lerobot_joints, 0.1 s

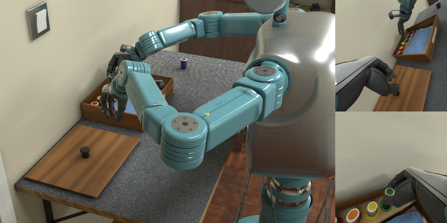R joints 90 16 -84 82 30 -82 124, 689 -55 95, 38 33 -86, 71 -71 4, 21, tips 15 29 125, 21 65 125, 3 66 126. L joints 101 74 -83 124 74 -56 23, 513 264 153, 10 0 -99, -85 51 -9, 18, tips 15 -31 124, 21 -64 125, 4 -64 125. Torso joints 201. Base. Camera -25 1221 845, 31 -79 -53, -93 -37 1
{"right_j1.pos": 90.2, "right_j2.pos": 16.1, "right_j3.pos": -84.0, "right_j4.pos": 82.4, "right_j5.pos": 29.9, "right_j6.pos": -81.5, "right_j7.pos": 123.9, "right_grip.pos": 22, "right_thumb_x.pos": 14.6, "right_thumb_y.pos": 29.1, "right_thumb_z.pos": 124.9, "right_index_x.pos": 20.9, "right_index_y.pos": 65.2, "right_index_z.pos": 125.2, "right_middle_x.pos": 3.3, "right_middle_y.pos": 66.0, "right_middle_z.pos": 125.7, "left_j1.pos": 100.7, "left_j2.pos": 74.3, "left_j3.pos": -83.1, "left_j4.pos": 124.0, "left_j5.pos": 74.0, "left_j6.pos": -55.6, "left_j7.pos": 22.7, "left_grip.pos": 19, "left_thumb_x.pos": 15.2, "left_thumb_y.pos": -30.6, "left_thumb_z.pos": 124.1, "left_index_x.pos": 21.2, "left_index_y.pos": -63.8, "left_index_z.pos": 125.4, "left_middle_x.pos": 4.0, "left_middle_y.pos": -63.7, "left_middle_z.pos": 125.3, "t1.pos": 201.2, "forward.pos": 0.0, "left.pos": 0.0, "turn_left.pos": 0.0}

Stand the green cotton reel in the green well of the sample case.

{"right_j1.pos": 88.6, "right_j2.pos": 15.9, "right_j3.pos": -84.5, "right_j4.pos": 81.6, "right_j5.pos": 28.4, "right_j6.pos": -80.3, "right_j7.pos": 124.6, "right_grip.pos": 7, "right_thumb_x.pos": 14.5, "right_thumb_y.pos": 39.3, "right_thumb_z.pos": 122.6, "right_index_x.pos": 20.9, "right_index_y.pos": 60.2, "right_index_z.pos": 123.9, "right_middle_x.pos": 3.7, "right_middle_y.pos": 61.6, "right_middle_z.pos": 124.2, "left_j1.pos": 100.7, "left_j2.pos": 74.3, "left_j3.pos": -83.1, "left_j4.pos": 124.0, "left_j5.pos": 74.0, "left_j6.pos": -55.6, "left_j7.pos": 22.7, "left_grip.pos": 19, "left_thumb_x.pos": 15.3, "left_thumb_y.pos": -29.8, "left_thumb_z.pos": 124.3, "left_index_x.pos": 21.1, "left_index_y.pos": -64.1, "left_index_z.pos": 125.9, "left_middle_x.pos": 4.0, "left_middle_y.pos": -63.6, "left_middle_z.pos": 125.4, "t1.pos": 201.2, "forward.pos": 0.0, "left.pos": -0.2, "turn_left.pos": 0.0}
